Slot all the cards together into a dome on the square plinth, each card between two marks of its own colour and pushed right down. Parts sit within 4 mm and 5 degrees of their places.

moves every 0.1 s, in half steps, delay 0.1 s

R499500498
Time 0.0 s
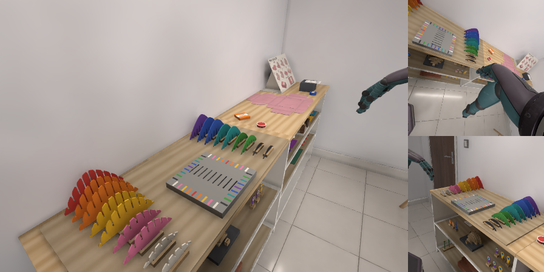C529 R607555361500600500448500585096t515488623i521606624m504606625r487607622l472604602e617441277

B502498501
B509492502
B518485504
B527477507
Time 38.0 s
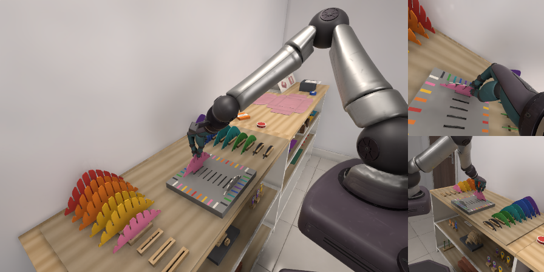C529 R486607406495600502432495573000t514539625i524550625m507553625r490543556l478542551e582508405

R502512499
R502512499
R502512499
R501514498
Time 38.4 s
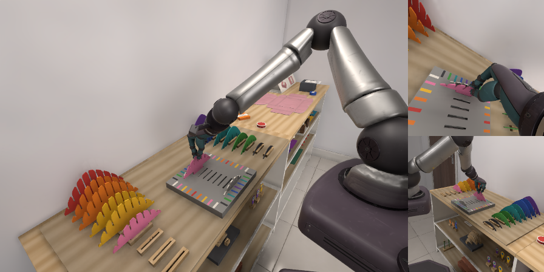C529 R486608406495600502432495573000t514539625i524550625m507553624r490543556l478542551e582509405

R501518498
R502498499500500500500
R501496498t506521492i498496498m499493497
hold
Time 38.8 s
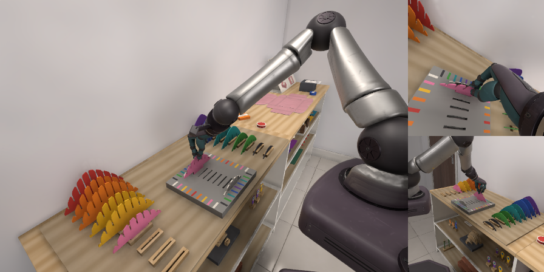C529 R486609406495600502432495573000t514539625i524550625m507554625r490543556l478542551e582509405

R501498496
hold
hold
Rt506523491i499494498m499492497
R501502498t507531485i498490495m499488494
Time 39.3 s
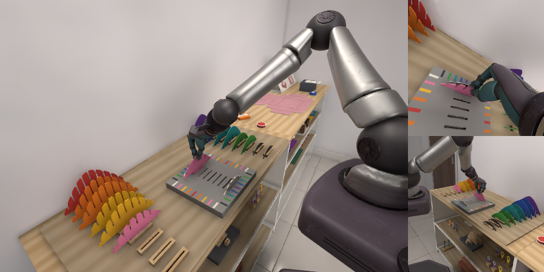C529 R486609406495600502432495573000t514540625i523551626m506554625r490543556l478542551e581509405

R501506498t508534482i497488494m499486492
R501510498i496487494m498485492
R501514498t507532483m497484491
R501516498m495483491
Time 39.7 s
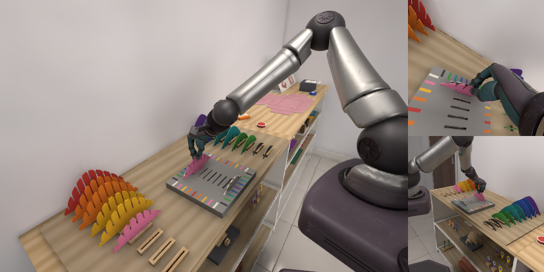C529 R486609406495600502432495573000t516542624i526552626m510554625r490543556l478542551e581510406

R501518498
R501518498
R502518499
R502514499
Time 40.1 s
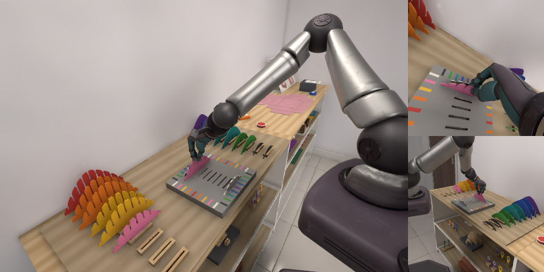C529 R486612406495600503432495573000t515542624i525552626m508554625r490543556l478542551e580512407

hold
hold
Rt507529486i495487495m497484492
R501508498t503514495i498494498m498493497
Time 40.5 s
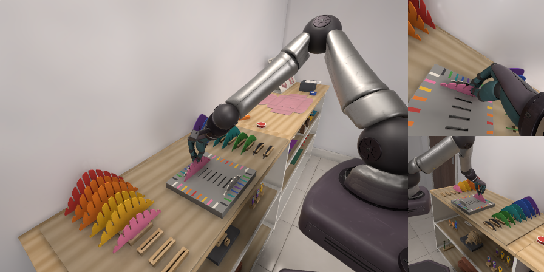C529 R486612406495600503432494573000t515542624i525552626m507555625r490543556l478542551e580512407

R501504498t500499500i500501500m501500500
R502496499t501498500i502505501m502502500
R501478498t501496500i501507501m501504500
R497456490t501493500i500510500m500508500r500499502l500499502
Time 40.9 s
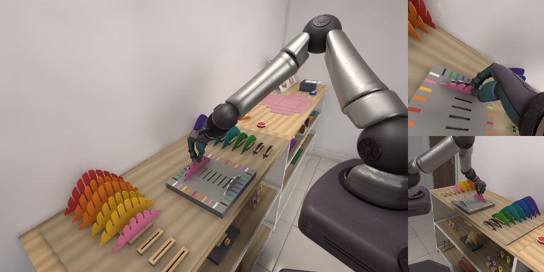C529 R486611406495600502432495573003t515538624i526556627m508557625r490543556l478542551e580511406

R480444464500498500500t501492500i499507499m499506500r500500504l500499503
R461446434t500495500i498503499m499503500r500499504l501497504e466474476
R443458406500494500500t500499500m499499500r500498506l501499505e438488478
R432470390502492499500r500498505l500500503e419498479
